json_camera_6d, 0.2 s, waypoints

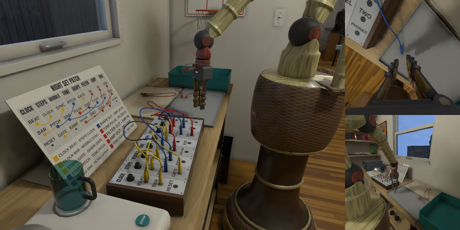R 127 -51 1056, 0 91 42, -41 -39 83, 24. Base. Camera 1318, 0 -91 -42
{"arm": {"position": [0.127, -0.051, 1.056], "rotation": [-0.912, 0.174, -0.372, -0.411, -0.386, 0.826], "gripper": 0.024}, "base": [0.000, 0.000, 0.000]}

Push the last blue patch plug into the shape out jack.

{"arm": {"position": [0.109, -0.027, 1.054], "rotation": [-0.872, 0.093, -0.481, -0.478, -0.371, 0.796], "gripper": 0.024}, "base": [0.000, 0.000, 0.000]}
